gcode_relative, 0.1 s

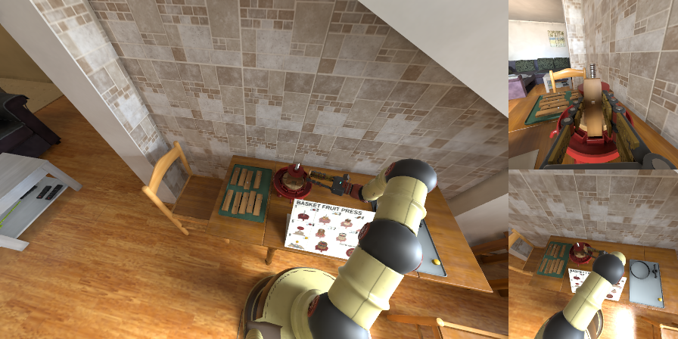R 660 -74 930, 40 90 -14, 91 -41 0, 35. Base. Camera 54 194 1749, 61 6 -79, 9 -100 0

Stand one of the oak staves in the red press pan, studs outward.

G91 G1 X0.5 Y0.7 Z-3.1 A0.0 B0.0 C0.0 S25.3
